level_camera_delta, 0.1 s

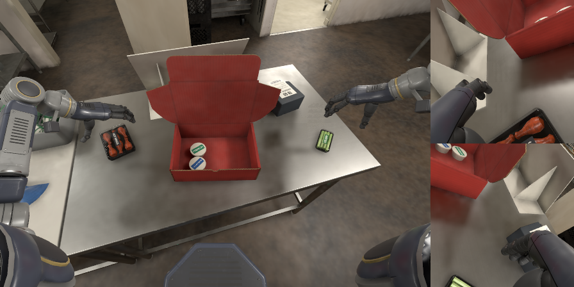R 421 460 417, 0 100 0, -87 0 50, 93, tips 15 -7 124, 20 100 126, 4 100 125, -12 101 122, -28 101 104. L -363 519 410, 0 100 0, -85 0 -52, 96, tips 15 36 107, 21 -130 107, 4 -130 108, -13 -131 104, -31 -124 84. Base. Head 0 55. Camera 605, 0 82 57, 100 0 0

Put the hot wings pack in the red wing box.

R500500500500500500499m500500500r500499500l500500500 L499513501500499500500t500495505i500505505m500505505r500505505l502505505 B500500500
